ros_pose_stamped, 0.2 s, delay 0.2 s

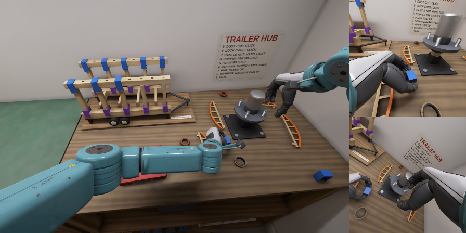R 503 -282 240, 0 0 -100, 100 0 0, 50, tips 15 14 124, 21 79 126, 4 79 125. L 510 -182 38, 26 -66 -71, -93 -36 0, 41, tips 15 -18 124, 21 -74 126, 4 -75 125. Base. Head 3 46. Camera 131 4 560, 70 4 -72, 5 -100 0
right_pose: {position: {x: 0.5025, y: -0.2819, z: 0.2399}, orientation: {x: 0.709, y: 0.705, z: -0.001, w: 0.002}}
right_gripper: {position: 0.0498}
right_thumb: {thumb_x: 0.0153, thumb_y: 0.0144, thumb_z: 0.1243}
right_index: {index_x: 0.0212, index_y: 0.0792, index_z: 0.1256}
right_middle: {middle_x: 0.0045, middle_y: 0.0793, middle_z: 0.1249}
left_pose: {position: {x: 0.5099, y: -0.1820, z: 0.0378}, orientation: {x: 0.762, y: -0.522, z: 0.317, w: 0.216}}
left_gripper: {position: 0.0413}
left_thumb: {thumb_x: 0.0152, thumb_y: -0.0182, thumb_z: 0.1241}
left_index: {index_x: 0.0213, index_y: -0.0742, index_z: 0.1256}
left_middle: {middle_x: 0.0039, middle_y: -0.0748, middle_z: 0.1250}
base: {forward: 0.0000, left: 0.0000, turn_left: 0.000}
head: {pan: 0.051, tilt: 0.800}

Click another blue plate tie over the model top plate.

right_pose: {position: {x: 0.5026, y: -0.2817, z: 0.2399}, orientation: {x: 0.709, y: 0.706, z: -0.001, w: 0.002}}
right_thumb: {thumb_x: 0.0150, thumb_y: 0.0137, thumb_z: 0.1243}
right_middle: {middle_x: 0.0045, middle_y: 0.0792, middle_z: 0.1249}
left_pose: {position: {x: 0.5106, y: -0.1830, z: 0.0360}, orientation: {x: 0.762, y: -0.522, z: 0.317, w: 0.216}}
left_gripper: {position: 0.0285}
left_thumb: {thumb_x: 0.0153, thumb_y: -0.0241, thumb_z: 0.1241}
left_index: {index_x: 0.0213, index_y: -0.0644, index_z: 0.1256}
left_middle: {middle_x: 0.0039, middle_y: -0.0680, middle_z: 0.1250}
base: {forward: 0.0001, left: -0.0002, turn_left: 0.000}
